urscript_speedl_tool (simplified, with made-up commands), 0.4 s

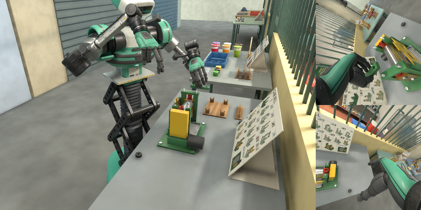R -25 283 927, 0 100 0, 56 0 -83, 96, tips 15 -12 123, 24 105 124, 6 106 125, -10 40 66, -21 39 59. L 207 443 1127, 36 90 -23, 26 15 96, 17, tips 15 -31 124, 21 -64 126, 4 -62 125, -12 -55 121, -27 -59 109. Base. Camera 706, 0 44 90, 100 1 0

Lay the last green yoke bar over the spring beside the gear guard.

right: speedl(in_tool([0.000, 0.000, 0.000, 0.00, 0.00, 0.00]), a=5)
right: rq_move(0)
right: set_thumb([0.000, 0.000, 0.000])
right: set_index([0.000, 0.000, 0.000])
right: set_middle([0.000, 0.000, 0.000])
right: set_ring([0.000, 0.000, 0.000])
right: set_little([0.000, 0.000, 0.000])
left: speedl(in_tool([0.111, -0.215, -0.022, 0.13, -0.07, 0.22]), a=5)
left: rq_move(250)
left: set_thumb([0.000, 0.000, 0.000])
left: set_index([0.000, 0.000, 0.000])
left: set_middle([0.000, 0.000, 0.000])
left: set_ring([0.000, 0.000, 0.000])
left: set_little([0.000, 0.000, 0.000])
set_base([0.000, 0.000, 0.000])
